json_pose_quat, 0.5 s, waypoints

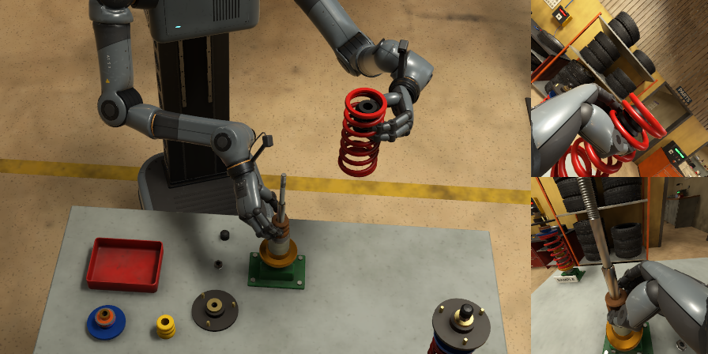R 657 38 199, 36 60 -71, 86 -51 0, 34, tips 17 22 123, 26 73 124, 6 72 125, -13 40 64. L 704 198 533, 24 -97 0, -97 -24 -10, 37, tips 19 -11 124, 25 -66 124, 6 -62 125, -14 -43 56. Base. Camera 1735 -347 1725, -61 20 -77, 27 96 3
{"right": {"position": [0.657, 0.038, 0.199], "rotation": [0.188, -0.805, -0.456, -0.330], "gripper": 0.034, "thumb": [0.017, 0.022, 0.123], "index": [0.026, 0.073, 0.124], "middle": [0.006, 0.072, 0.125], "ring": [-0.013, 0.040, 0.064]}, "left": {"position": [0.704, 0.198, 0.533], "rotation": [0.407, 0.534, -0.463, 0.579], "gripper": 0.037, "thumb": [0.019, -0.011, 0.124], "index": [0.025, -0.066, 0.124], "middle": [0.006, -0.062, 0.125], "ring": [-0.014, -0.043, 0.056]}, "base": [0.000, 0.000, 0.000]}

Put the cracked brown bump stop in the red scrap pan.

{"right": {"position": [0.656, 0.038, 0.290], "rotation": [0.188, -0.804, -0.457, -0.331], "gripper": 0.020, "thumb": [0.018, 0.035, 0.120], "index": [0.026, 0.067, 0.123], "middle": [0.006, 0.063, 0.122], "ring": [-0.013, 0.040, 0.058]}, "left": {"position": [0.702, 0.197, 0.536], "gripper": 0.023, "thumb": [0.022, -0.050, 0.116], "index": [0.025, -0.056, 0.121], "middle": [0.006, -0.034, 0.108], "ring": [-0.014, -0.043, 0.057]}}
